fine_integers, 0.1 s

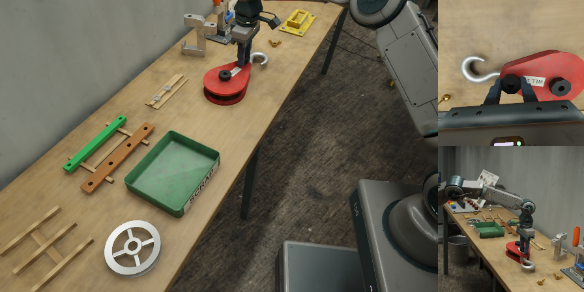R 476 -526 73, -1 -1 -100, 35 94 -1, 36. Camera 465 313 639, 7 -63 -77, -99 -12 1
47606,-52596,7320,-5601,-30854,191,3623

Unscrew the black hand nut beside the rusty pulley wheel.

47561,-52642,7303,2450,-31209,178,2623
